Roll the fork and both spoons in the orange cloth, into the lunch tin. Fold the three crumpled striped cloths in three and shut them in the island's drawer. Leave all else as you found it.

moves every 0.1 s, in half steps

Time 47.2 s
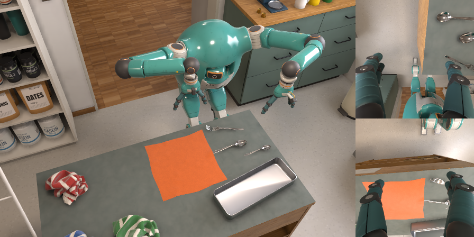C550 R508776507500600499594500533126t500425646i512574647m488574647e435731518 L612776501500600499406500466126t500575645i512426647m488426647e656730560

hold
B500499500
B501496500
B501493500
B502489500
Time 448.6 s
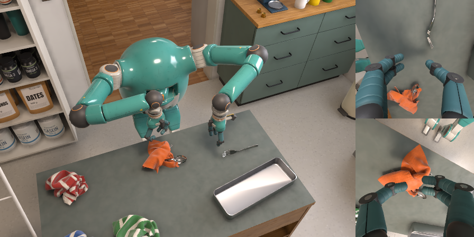C550 R471784465500600499565500576026t500478630i512521631m488521630e398738453 L537787465500600500530500405055t500537649i512464649m488465649e581719525

Lt500538500i500459499m500459499
Lt500531496i500471497m500470497
Lt500520495i500480496m500480496
hold
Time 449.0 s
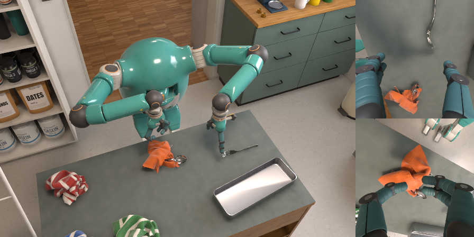C550 R471784465500600499565500576026t500478630i512521631m488521630e398738453 L537787465500600500530500405126t500573646i512429647m488428647e581719525

hold
R495500495500496500500 L473504509500494500500t500498500i500502500m500501500
R488500492500492500500 L449510520500490500500t500489500i500511500m500511500
R486500491500490500500 L439514524500488500500t500488500i500511500m500511500
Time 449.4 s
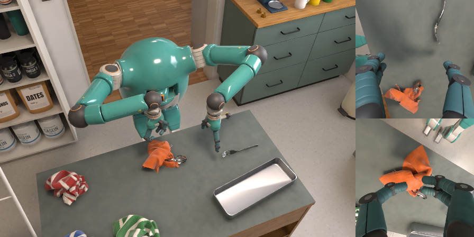C550 R469784464500600499562500579026t500478630i512521631m488521630e397739454 L530789467500600500534500406118t500568646i512434647m488433648e579718523

R486500489500488500500 L441514522500488500500t500489499i500510499m500510499
R488500488500490500500 L445514521500488500500t500492499i500510499m500510499
R488500488500490500500 L445514519500488500500t500494500i500511500m500510500
R486500489500490500500 L449514518500488500500t500494500i500512500m500511500
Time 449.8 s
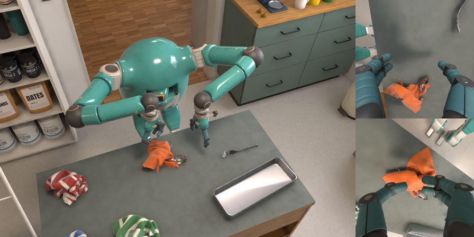C550 R466784461500600500555500583026t500478630i512521631m488521630e393739454 L518792472500600500543500410095t500558646i512446647m488446647e574717519

R485500487500490500500 L450516516500488500500t500494500i500512499m500512500
R485500487500490500500 L454516515500488500500t500493500i500512495m500511497
R486502489500490500500 L458516512500488502500t500492500i500512489m500512492e472494481
R485500487500490500500 L459516510500488502500t500492500i500513485m500513485e472492483
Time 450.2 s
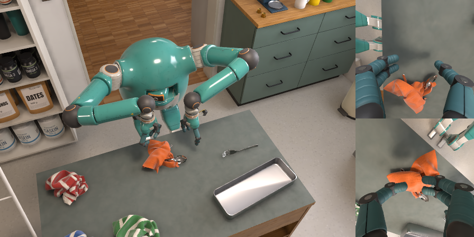C550 R463784458500600500549500587026t500478630i512521631m488521630e390740455 L508796474500600500551500414071t500550646i512463639m488461642e568716514

R485500487500490500500 L461516508500490500500t500491497i500511489m500511487
R485500487500488500500 L464518505500490500500t500491493i500510494m500510492
R485500485500488500500 L468520502500490500500t500491489i500510498m500510497
R485500485500486500500 L470520502500492500500t500488487i500506500m500510499
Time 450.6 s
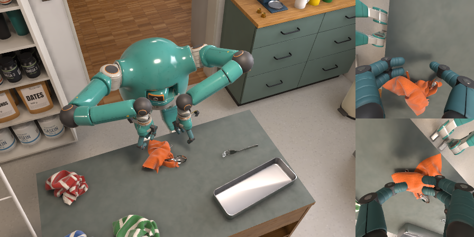C550 R460784455500600500541500591026t500478630i512521631m488521630e387741456 L500800475500600500558500418046t500538637i512475631m488474631e562715510

R483500485500484500500 L469520500t500490490i500505500m500506499
R482500483500484500500 L471520499500496500500t500492495i500505500m500505500
R482500481500486500500 L474522501500496500500t500494498i500504500m500503500
R482500483500486500500 L475522499500496500500t500494500
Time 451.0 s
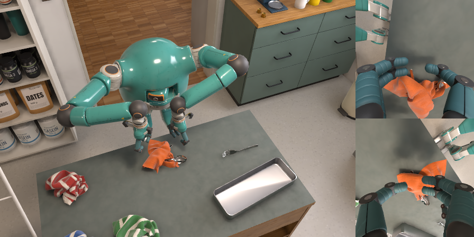C550 R456784451500600500530500595026t500478630i512521631m488521630e383742457 L494804475500600500560500420030t500527630i512480631m488480631e557717506

R484500483500484500500 L477520498500496502500t500492500
R484500483500484500500 L479518498500496502500t500494498i500503498m500503498
R487500484500484500500 L483518497500496500500t500498500i500500499m500501500
R487500486500488500500 L484518493t500497499i500503499m500503499
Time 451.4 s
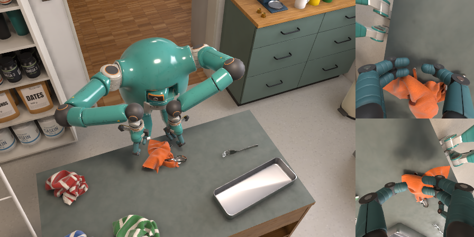C550 R453784448500600500518500598026t500478630i512521631m488521630e381742458 L489808475500600500562500422022t500521629i512482630m488482630e552719502

R489500488500492500500 L486516491t500493497i500506498m500507498
R492500489500494500500 L486512491t500499501i500499501m500499501
R492500489500494500500 L488508488t500501501m500497501
R494500491500494500500 L485506487
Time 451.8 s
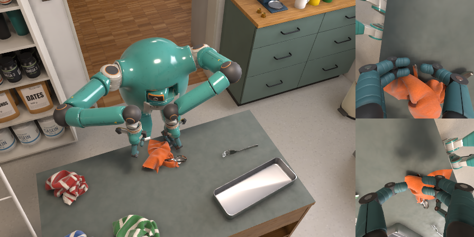C550 R451784445500600500513500599026t500478630i512521631m488521630e379743458 L486811472500600500562500422020t500519629i512482630m488482630e548722499

R495500493 L483504487
R497500494500496500500e494494503 L483502487
R497500496498494500500 L484500489
L490500492
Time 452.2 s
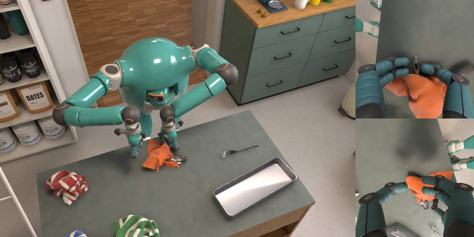C550 R450784444500600500510500600026t500478630i512521631m488521630e379742459 L483811470500600500562500422021t500520629i512481631m488481631e546722498

hold
hold
R500500500
hold
L500500498500494500500
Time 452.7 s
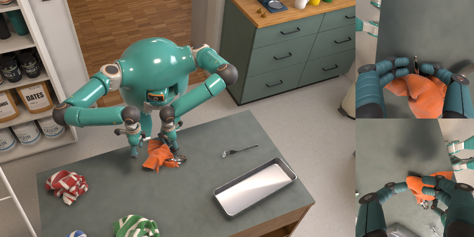C550 R450784444500600500510500600026t500478630i512521631m488521630e379742459 L483811469500600500564500423021t500520629i512481631m488481631e545723498

L499502496500490500500
L499502494498490500500
L497502496498490500500
L498500498500494500500
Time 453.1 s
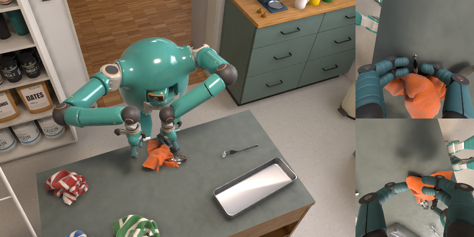C550 R450784444500600500510500600026t500478630i512521631m488521630e379742459 L482812469500600499569500427021t500520629i512481631m488481631e545723498

hold
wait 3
L500502500
L500504500
hold
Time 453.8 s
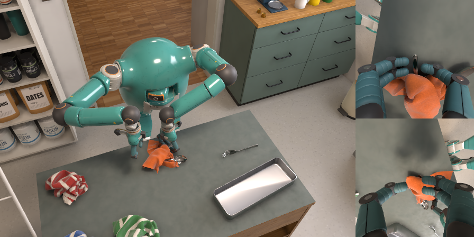C550 R450784444500600500510500600026t500478630i512521631m488521630e379742459 L482812468500600500569500427021t500520629i512481631m488481631e544723498

L502504500
hold
L500502500
L500502500
hold
L500502500
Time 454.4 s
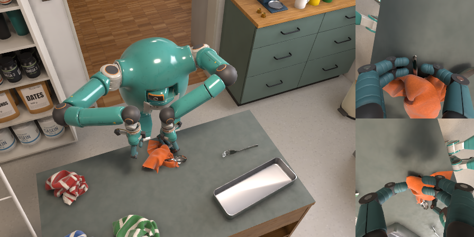C550 R450784444500600500510500600026t500478630i512521631m488521630e379742459 L483813468500600500569500427021t500520629i512481630m488481630e545723497

hold
Li500499500
Lt500501500
Lt500494500i500505500m500505500
Lt500495500
L500504500
Lt500497500i500505500m500505500
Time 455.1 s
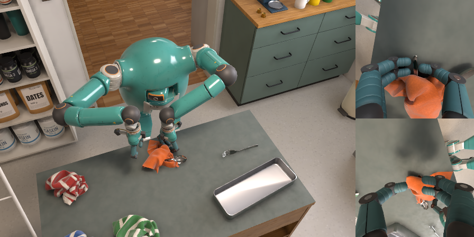C550 R450784444500600500510500600026t500478630i512521631m488521630e379742459 L482813469500600500569500427013t500515629i512485630m488485630e544723497

L502502500i500505500m500505500
Lt500497500
Lt500497500i500505500m500505500
Lt500497500i500505500m500505500
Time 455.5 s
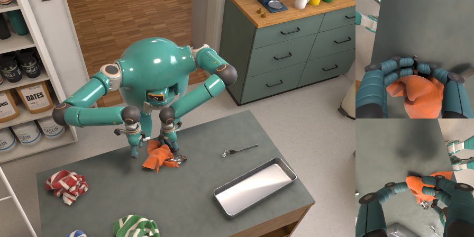C550 R450784444500600500510500600026t500478630i512521631m488521630e379742459 L483813469500600500569500427006t500513629i512490630m488490630e545723497

Lt500496500
Lt500501500i500499500m500505500
Lt500499499i500502499m500501499
L500502498t500497498i500504498m500503498
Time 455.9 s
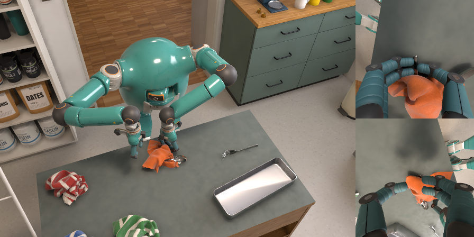C550 R450784444500600500510500600026t500478630i512521631m488521630e379742459 L482813469500600500569500427004t500513629i512491631m488492631e545723498

hold
hold
hold
hold
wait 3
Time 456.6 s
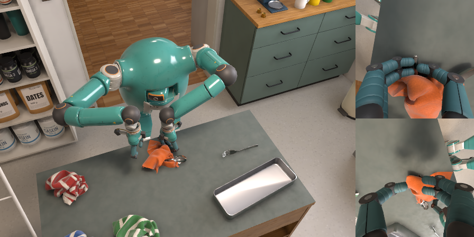C550 R450784444500600500510500600026t500478630i512521631m488521630e379742459 L482813468500600500569500427003t500512629i512491630m488492630e544723497

hold
hold
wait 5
L502498500
L502494502
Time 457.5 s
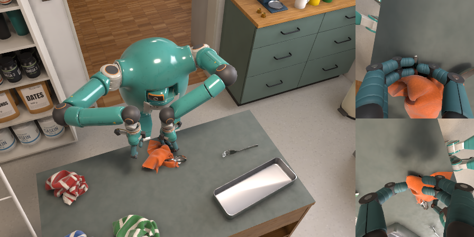C550 R450784444500600500510500600026t500478630i512521631m488521630e379742459 L483812468500600500569500427003t500512629i512492630m488492630e545723498

L503492504
L505492503t500496498i500503499m500503499
L505492505t500495497i500503499
L505494505
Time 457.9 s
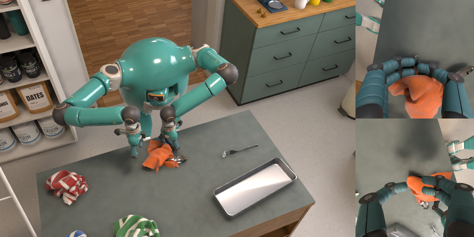C550 R450784444500600500510500600026t500478630i512521631m488521630e379742459 L484811469500600500569500427002t500512630i512492630m488494630e546722498

L507496507t500493496i500504498m500504498
L510496508
L509496506
L507498507
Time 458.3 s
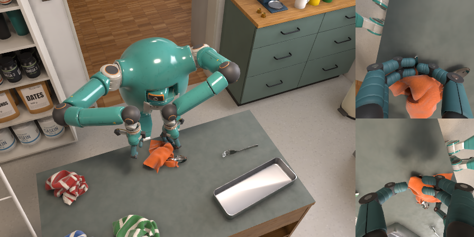C550 R450784444500600500510500600026t500478630i512521631m488521630e379742459 L485810471500600500569500427001t500512630i512493629m488495629e548721500

L508498509
L508498509
L507498507
L507498507t500493495i500504500
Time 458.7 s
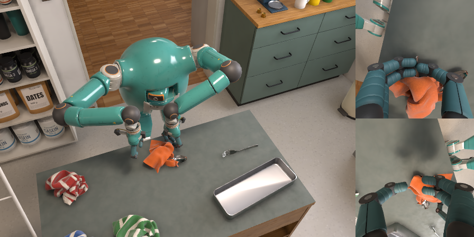C550 R450784444500600500510500600026t500478630i512521631m488521630e379742459 L487809472500600500569500427000t500511630i512494628m488496629e549720501

L509498506
L510498508
L508498509t500496497i500500501m500500501
L508500509
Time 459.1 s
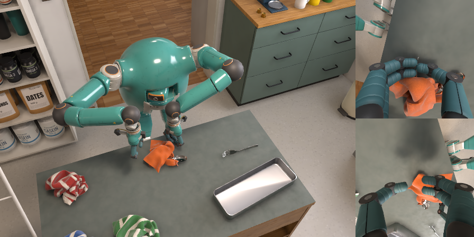C550 R450784444500600500510500600026t500478630i512521631m488521630e379742459 L489809474500600499569500427000t500511630i512496628m488496628e551719502

L507500507
L509500506t500495496i500502500m500502499
L510500508
L508500509t500494496i500503499m500503499
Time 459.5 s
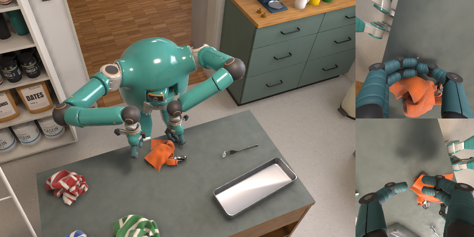C550 R450784444500600500510500600026t500478630i512521631m488521630e379742459 L491809476500600499569500427000t500511630i512496629m488496628e553719503

L508498509
L508498509
L510500508
L510500508
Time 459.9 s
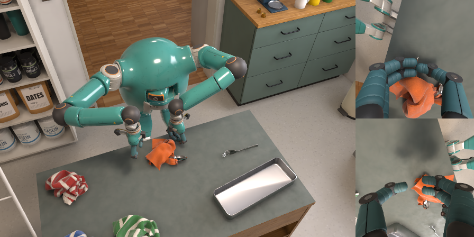C550 R450784444500600500510500600026t500478630i512521631m488521630e379742459 L492809478500600499569500427000t500510630i512496629m488496629e555718504

L508500509
L508500509
L508500509
L509500506
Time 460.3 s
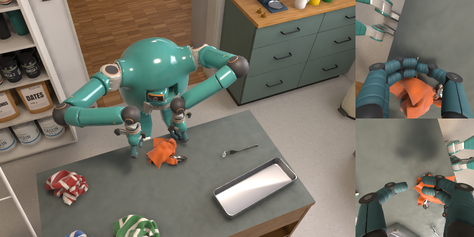C550 R450784444500600500510500600026t500478630i512521631m488521630e379742459 L494809479500600499569500427000t500510630i512496628m488496629e557718505

L509500506
L508500509
L508500509
L505500507
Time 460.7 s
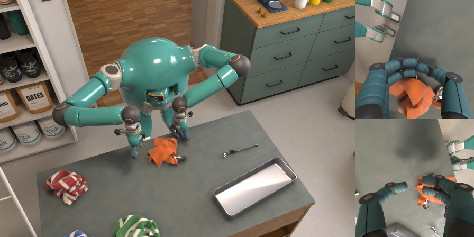C550 R450784444500600500510500600026t500478630i512521631m488521630e379742459 L496809481500600499569500427000t500510630i512496628m488496629e559718506

L503500504
hold
hold
Rt500499501i500501501m500501501
Rt500491509i500510509m500510509
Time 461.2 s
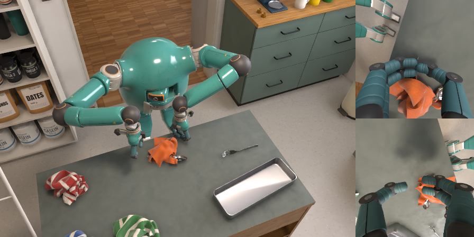C550 R450784444500600500510500600027t500477630i512521631m488521631e379742459 L496809481500600499569500427000t500510630i512496628m488496629e559718507

Rt500473517i500528517m500529517
Rt500456515i500543515m500544515
Rt500459507i500538507m500539507
hold
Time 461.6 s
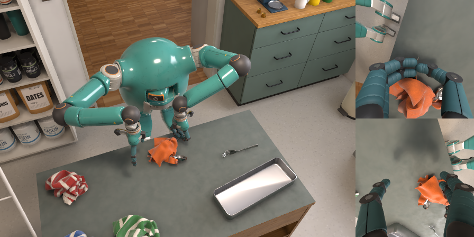C550 R450784444500600500510500600115t500433647i512564648m488565648e379742459 L496809481500600499569500427000t500510630i512496628m488496629e559718507

Rt500487498i500514498m500513498
hold
Rt500498499 Lt500494497i500504499m500503499
Rt500507500i500493500m500492500 L502500500t500492496i500505498m500504498
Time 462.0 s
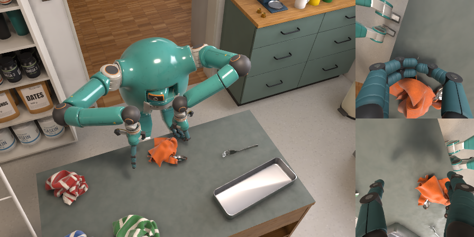C550 R450784444500600500510500600126t500425646i512574647m488574646e379742459 L496809481500600499569500427000t500510630i512496629m488496629e559718507

R502500502t500512500i500488500m500488500 L506498501500502500500t500492495m500505498
R507500503t500512500i500489500m500488500 L511498504500504500500t500491495i500506497
R507500505t500509499i500490499m500489499 L511498504500504500500
R507500505t500507500i500489500m500489500 L511498504500504500500
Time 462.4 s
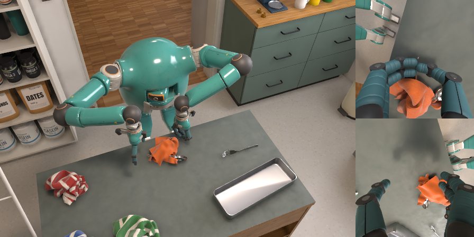C550 R451784445500600500510500600102t500439646i512559647m488558647e379742459 L499808482500600499567500426000t500510631i512496629m488496629e561718508

R505500505t500505500i500489500m500488500 L511498502500506500500
R505500503502500500500t500505500i500488500m500488500 L511498502502506500500
R507500503t500506500i500489500m500488500 L511498504502504500500
R507500503t500508500i500489500m500489500 L511498504500504500500
